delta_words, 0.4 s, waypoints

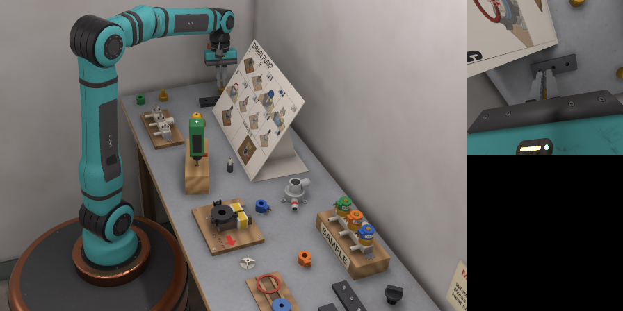R -24 1027 1796, 4 98 -17, -98 0 -20, 6. Camera 1112, 1 60 80, 100 -2 0

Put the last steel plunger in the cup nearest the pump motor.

R left 81 up 49 near 80 cw 2 close 6
